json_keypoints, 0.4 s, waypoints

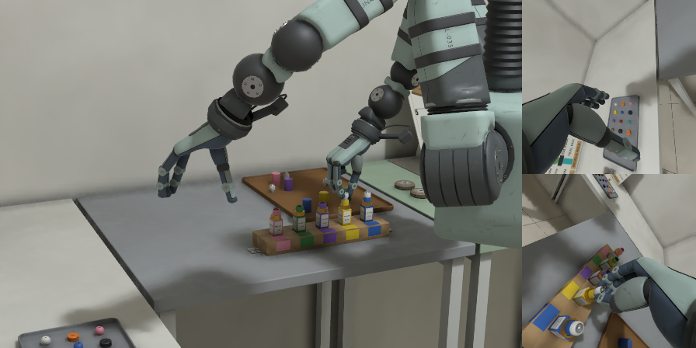R 378 -261 899, 0 -1 -100, 69 73 -1, 5, tips 13 30 105, 20 50 106, 6 45 105, -8 36 47. L 433 288 1053, 0 0 -100, -100 0 0, 81, tips 13 10 103, 18 -89 104, 3 -89 105, -11 -90 102. Base. Camera -109 1373 1444, 36 -89 -29, -92 -38 0
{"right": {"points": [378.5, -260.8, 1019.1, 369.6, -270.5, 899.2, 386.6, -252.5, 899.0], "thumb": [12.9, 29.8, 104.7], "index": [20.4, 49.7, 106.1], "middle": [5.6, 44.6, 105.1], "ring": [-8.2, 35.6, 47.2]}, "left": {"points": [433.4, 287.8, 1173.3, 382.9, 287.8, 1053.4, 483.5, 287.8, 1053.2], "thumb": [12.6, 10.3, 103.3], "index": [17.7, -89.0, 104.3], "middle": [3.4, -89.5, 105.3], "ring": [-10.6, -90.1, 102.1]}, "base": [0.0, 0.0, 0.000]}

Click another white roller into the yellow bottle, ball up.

{"right": {"points": [378.4, -261.2, 1014.4, 371.2, -269.3, 894.5, 385.0, -254.8, 894.3], "thumb": [13.8, 41.7, 100.4], "index": [18.3, 40.1, 102.8], "middle": [5.5, 41.3, 103.6], "ring": [-8.1, 35.6, 47.1]}, "left": {"points": [433.3, 287.8, 1173.3, 382.8, 287.7, 1053.4, 483.4, 287.7, 1053.3]}, "base": [0.0, 0.1, 0.000]}
